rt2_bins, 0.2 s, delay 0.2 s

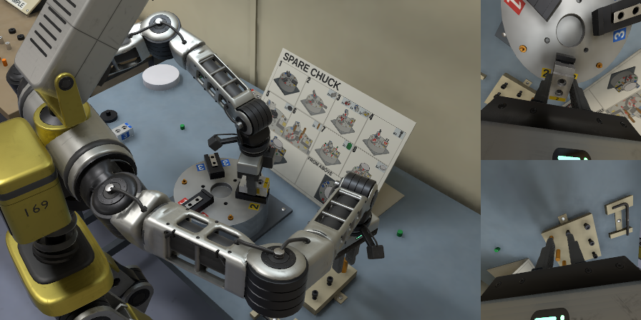R 421 -400 103, 1 0 -100, -100 -1 -1, 26. L 389 -127 128, 6 6 -100, 76 64 8, 34. Base. Camera -145 -853 1032, 41 61 -68, 82 -57 -1

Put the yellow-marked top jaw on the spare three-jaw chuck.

0 128 128 128 128 128 128 196 129 129 127 128 128 128 200 128 128 128
